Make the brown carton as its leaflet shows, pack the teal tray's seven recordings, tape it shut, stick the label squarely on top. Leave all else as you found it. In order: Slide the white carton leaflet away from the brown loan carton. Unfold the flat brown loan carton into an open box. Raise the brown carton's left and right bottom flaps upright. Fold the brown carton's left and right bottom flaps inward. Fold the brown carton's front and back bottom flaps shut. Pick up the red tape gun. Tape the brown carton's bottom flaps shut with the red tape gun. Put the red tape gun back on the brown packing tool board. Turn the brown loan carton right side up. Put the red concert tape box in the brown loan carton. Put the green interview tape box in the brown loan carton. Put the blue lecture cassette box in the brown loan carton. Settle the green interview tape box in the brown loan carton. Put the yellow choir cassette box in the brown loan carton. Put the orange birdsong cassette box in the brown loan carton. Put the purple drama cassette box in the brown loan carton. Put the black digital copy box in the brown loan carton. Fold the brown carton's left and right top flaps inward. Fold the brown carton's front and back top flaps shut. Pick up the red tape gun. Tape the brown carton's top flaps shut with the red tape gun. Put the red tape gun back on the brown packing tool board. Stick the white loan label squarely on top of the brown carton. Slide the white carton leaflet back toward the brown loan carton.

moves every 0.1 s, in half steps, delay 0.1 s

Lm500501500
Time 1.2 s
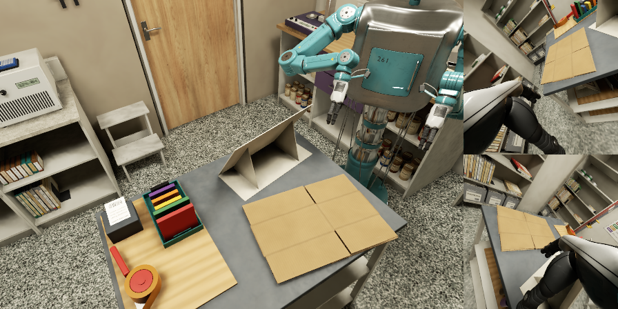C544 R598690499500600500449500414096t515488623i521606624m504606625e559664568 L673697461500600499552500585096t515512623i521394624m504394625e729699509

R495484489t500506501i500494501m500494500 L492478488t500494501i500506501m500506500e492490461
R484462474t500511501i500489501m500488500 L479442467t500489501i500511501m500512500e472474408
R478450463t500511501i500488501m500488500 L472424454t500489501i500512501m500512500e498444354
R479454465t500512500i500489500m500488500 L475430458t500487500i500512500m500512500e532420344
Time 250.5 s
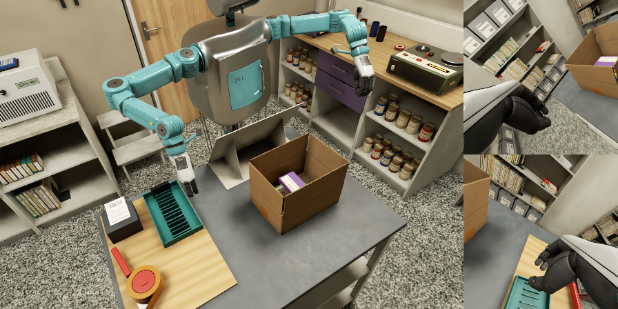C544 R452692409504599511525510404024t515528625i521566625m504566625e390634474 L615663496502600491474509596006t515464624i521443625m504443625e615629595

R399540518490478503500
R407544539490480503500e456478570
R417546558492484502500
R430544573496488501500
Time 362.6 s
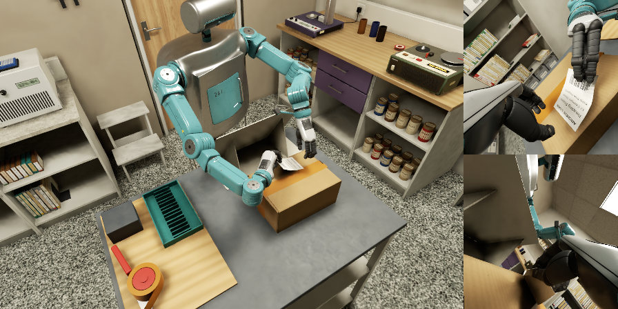C544 R530700443549567556517429569000t515543623i521552625m504551624e458678447 L557700454500600500465500594036t515479625i521428625m504428626e564667547

L448548472
L475538487
L495532497
L500528500
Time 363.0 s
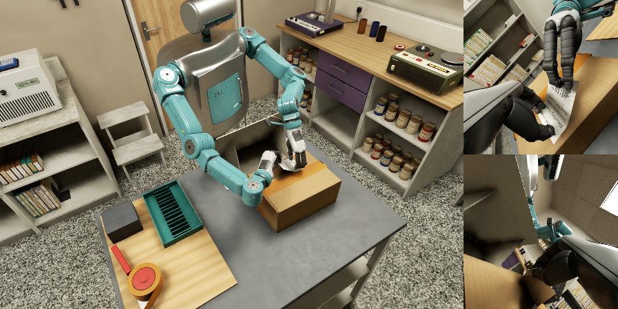C544 R530700443549567556517429569000t515543623i521552625m504551624e458678447 L549708450500600500465500594036t515479625i521428625m504428626e558671543

Rt507511496i499490496 L501522502
L501522502
Rt507513495i499489495
Rt507511496i499490496
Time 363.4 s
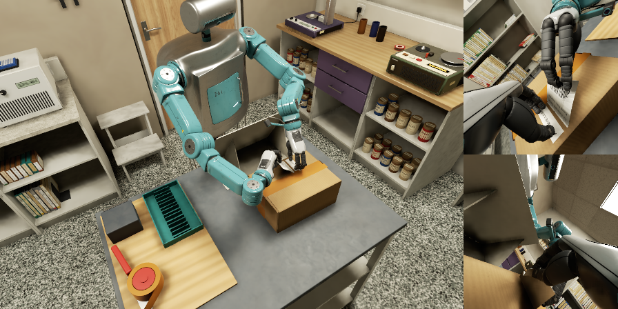C544 R530700443549567556517429569000t515543623i521551625m504550624e458678447 L548709450500600500465500594036t515479624i521428625m504428625e558671543

Rt507510496i499491496m501500500 Lt500499500
R496506495501500498500
R491518492505500494500
R492522494505500494500t503505498i499495498 Lm500499500
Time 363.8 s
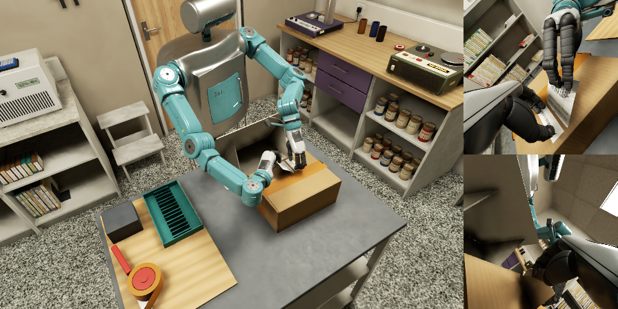C544 R529701443550566557516429568000t516543623i521551625m505551624e458678447 L548709450500600500465500594036t515479624i521428625m504428625e558671543

R498512499t500499500i500499500 Lt501499500
R502502501i500501500m500501500
R503498503t500498500i500502500m499502500
R503498503t500498500i500503500m499503500
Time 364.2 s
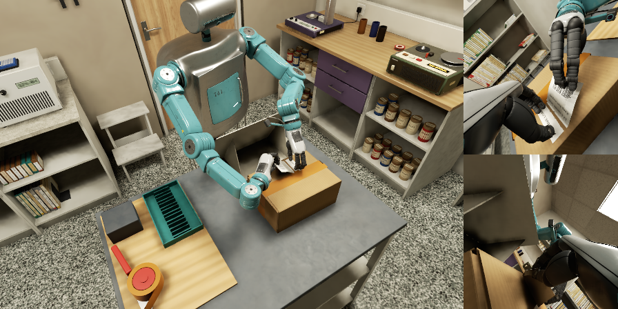C544 R528702443551564558515427567000t515541623i522552625m505552624e458678447 L548709450500600500466500594036t514479624i521427625m504428625e558671543

R501498504t501497500i500503500m500503500
R493498498t501492500i500508500m500508500 Li501501500
R480502489t501490501m500508501
R469504480501500498500t501491500 Lt502498501
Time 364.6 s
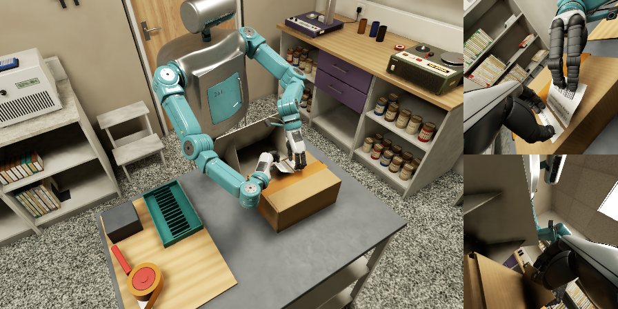C544 R527702443551564558515428567009t515535624i521558625m504558624e457680447 L548709450500600499466500594036t515479624i521427625m504428625e558671543

R464504477t500497500
R471504481t500501500i500501500 Lm499500500
Li499500500
Lm500501500
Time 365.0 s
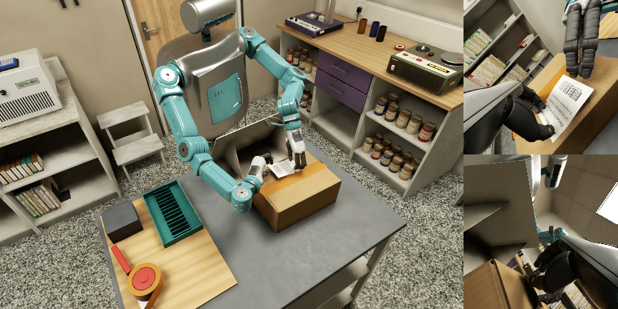C544 R521702440552563558514427567016t516530624i522562625m504562625e452681446 L548709450500600500466500594035t515478625i522428625m504427625e558671543

hold
R501500498
Lt501499500
hold
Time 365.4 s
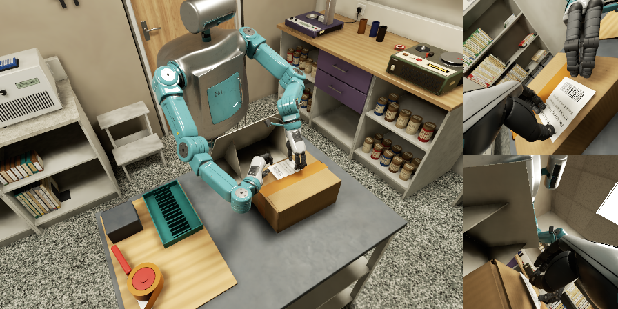C544 R521702439552563558514427567016t516531624i522562625m504562625e452681446 L548709450499600500466500594035t515478625i521428625m504428625e558671543

R501502496 Lt502500500
Lm500499500
hold
Li500499500
hold
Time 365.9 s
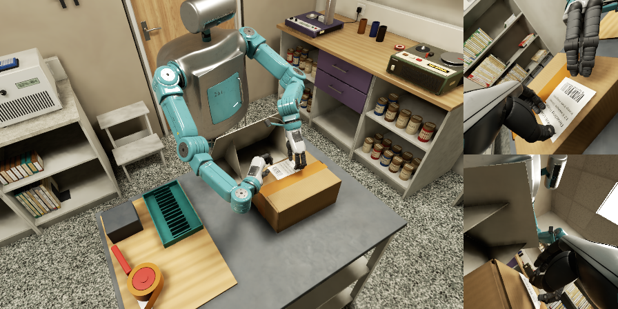C544 R521702439552563558514427567016t516531624i522562625m504562625e452681446 L548709450500600500466500594035t515479624i521428625m504428625e558671543

hold
R481482487500510500500 L499504502i501499500
R460464479500518500500e418534491 L494490500
R446452474500522500500 L476486490
R446450479502522499500 L461486482t499501500
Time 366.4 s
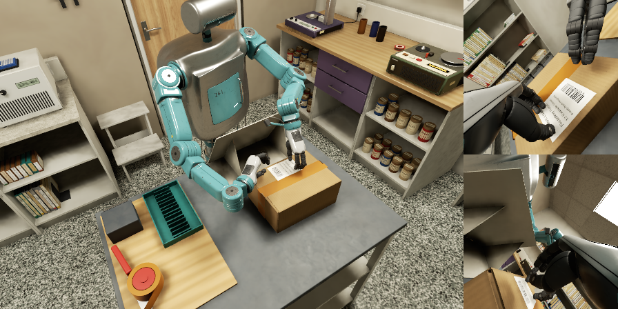C544 R516698436556564553520427566016t516531624i522562625m504562625e444685445 L547708449500600500465500594035t517478625i522427625m504427625e558671543

R446450479502522499500 L456494478500500500500i499500500e477488473
R450456480501520498500 L460500477e479482473
R469472486501514498500 L474510485e489484485
R488490495 L490518495e497494497
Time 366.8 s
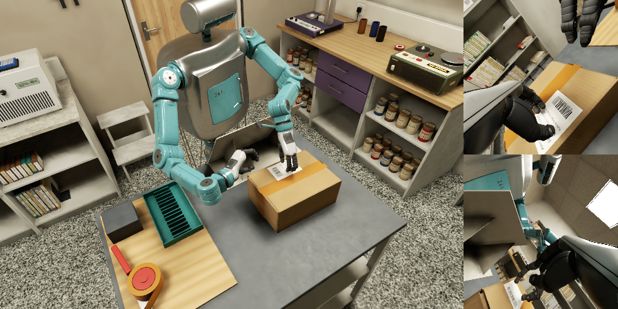C544 R506688431564563544529427562016t516531624i522562625m504562625e428688445 L539707445500600500465500594036t516479624i521427625m504427625e554669538

L500522500e501504502
L500520500e501506502
L496502499e503490497
L490486495t500499500e504472493
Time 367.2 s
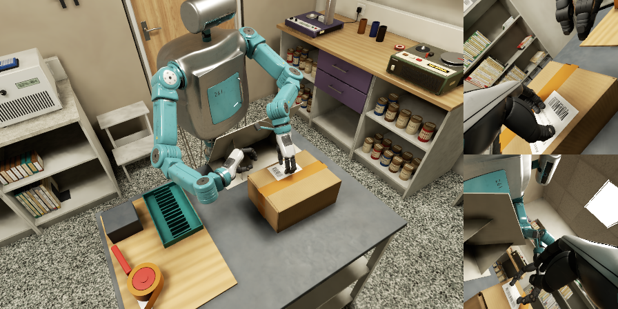C544 R505687432564563544530427561016t516531624i522562625m504562625e425688445 L538709445500600500465500594036t515479624i521427625m504427625e553668537

L473482485i500501500e492466481
L458486477e479466473
L458502477e475474474
L469514482e479482479
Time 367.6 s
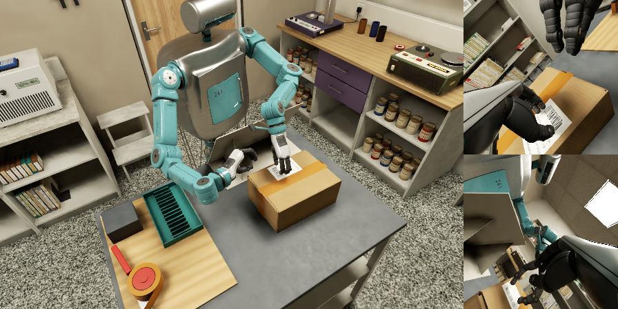C544 R505687431564563544529427561016t516531624i522562625m504562625e426688445 L532706442500600500465500594036t515479624i521428625m504427625e552662533

L483524491e486496489
L495526497
L498520501
hold
